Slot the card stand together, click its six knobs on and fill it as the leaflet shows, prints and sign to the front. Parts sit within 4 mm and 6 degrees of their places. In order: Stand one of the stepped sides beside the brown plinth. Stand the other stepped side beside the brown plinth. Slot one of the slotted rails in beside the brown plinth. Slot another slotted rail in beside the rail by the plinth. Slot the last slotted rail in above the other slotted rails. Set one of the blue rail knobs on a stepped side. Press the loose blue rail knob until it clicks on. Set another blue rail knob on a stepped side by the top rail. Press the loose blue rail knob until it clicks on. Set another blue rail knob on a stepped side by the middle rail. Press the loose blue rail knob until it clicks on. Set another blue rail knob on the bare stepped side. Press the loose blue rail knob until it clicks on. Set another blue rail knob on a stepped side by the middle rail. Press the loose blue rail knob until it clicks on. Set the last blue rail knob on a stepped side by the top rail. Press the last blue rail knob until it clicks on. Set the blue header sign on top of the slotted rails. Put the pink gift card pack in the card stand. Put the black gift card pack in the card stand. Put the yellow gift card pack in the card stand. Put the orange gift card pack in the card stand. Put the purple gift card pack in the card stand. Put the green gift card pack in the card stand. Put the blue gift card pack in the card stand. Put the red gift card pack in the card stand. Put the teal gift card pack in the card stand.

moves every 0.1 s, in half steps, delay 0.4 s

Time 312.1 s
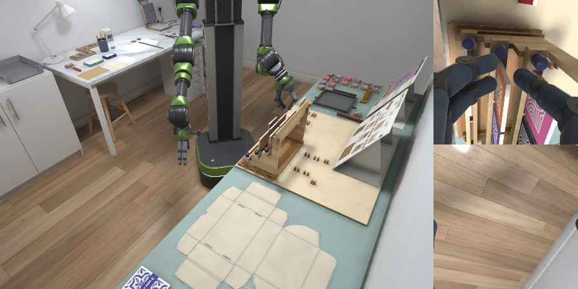C538 R462721511500598481494481402126t500425646i512574647m488574647e462631585 L586683551515598491580482443014t500516645i512485647m488485647e569668644

L540566521504500506500
L519546511
hold
hold
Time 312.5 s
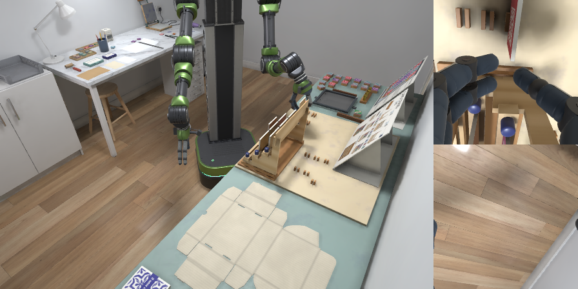C538 R462721511500598481494481402126t500425646i512574647m488574647e462631585 L604692559503600498581496442014t500516645i512485647m488485647e577670650

hold
hold
hold
L500514502
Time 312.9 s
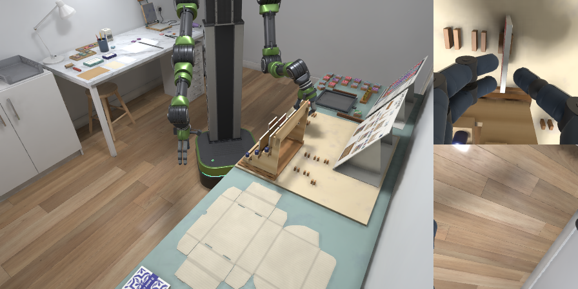C538 R462721511500598481494481402126t500425646i512574647m488574647e462631585 L609701561500600500581500442014t500516645i512485647m488485647e579671653

L500526502
L500536502500502500500
L500534502
L500532502
L500524502
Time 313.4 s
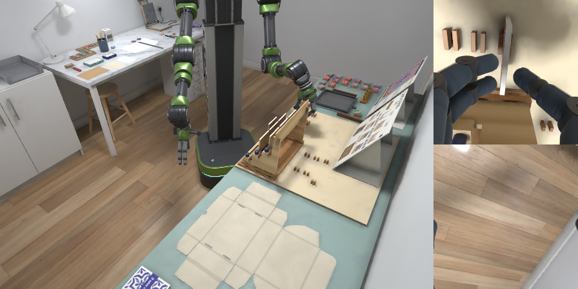C538 R462721511500598481494481402126t500425646i512574647m488574647e462631585 L610702561501600500582499442014t500516645i512485647m488485647e579671653

L500516502
hold
hold
L498500502
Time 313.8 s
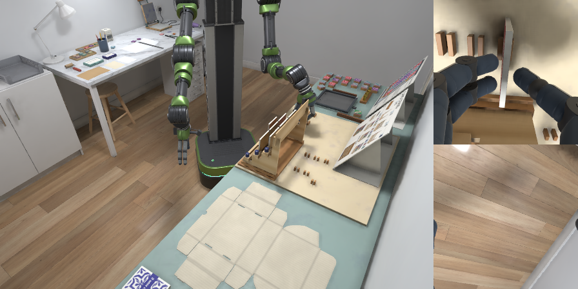C538 R462721511500598481494481402126t500425646i512574647m488574647e462631585 L610707561501600500581500441014t500516645i512485647m488485647e578672654

hold
hold
Lt500496500i500505500m500505500
hold
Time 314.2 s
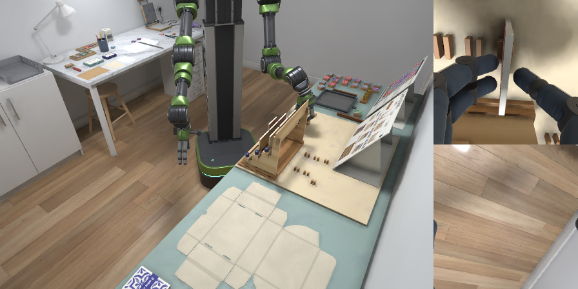C538 R462721511500598481494481402126t500425646i512574647m488574647e462631585 L610709561501600500581499441014t500516645i512485647m488485647e578672655

Lt500495500i500505500m500506500
Lt500495500i500505500m500506500
Lt500495500i500505500m500506500
Lt500499500i500501500m500501500
Lt500497498i500503498m500503498
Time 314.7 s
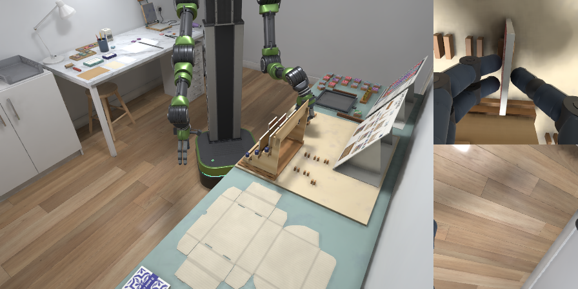C538 R462721511500598481494481402126t500425646i512574647m488574647e462631585 L609710561501600500581499441007t500513645i512489647m488489647e578672655

Lt500493496i500505497m500506496
Lt500491496i500507497m500508497
Lm500507497
hold
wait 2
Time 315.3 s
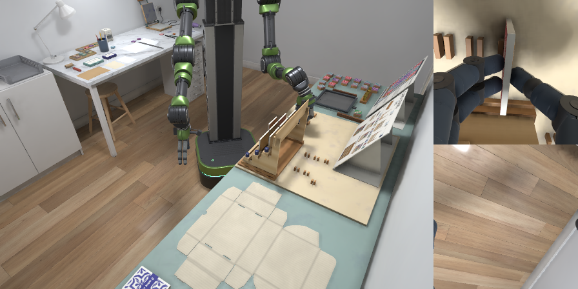C538 R462721511500598481494481402126t500425646i512574647m488574647e462631585 L609710561501600500581499441002t500511645i512491647m488491647e578672655

L500496502
L500480502
L500454502
L500422502
L500392500
L498370500
L494358498
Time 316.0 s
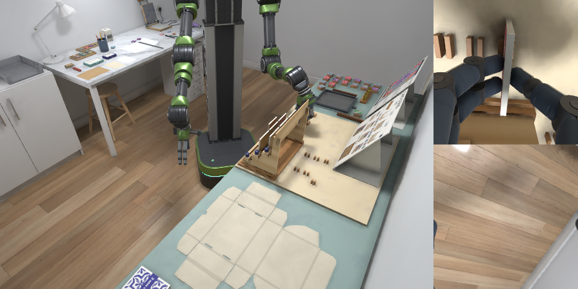C538 R462721511500598481494481402126t500425646i512574647m488574647e462631585 L609708561501600500581500441002t500510645i512491646m488492647e578672655

L490354497500500500500
L484354495498500498500
L471360488496500496500
L450374478493500493500
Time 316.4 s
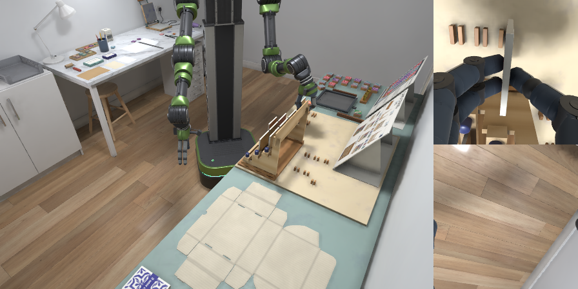C538 R462721511500598481494481402126t500425646i512574647m488574647e462631585 L609692561501600499581499441002t500510645i512491647m488492647e579670651

L425398466491498489500
L398428454487498487500
L381452445485500483500
L373466440482500481500
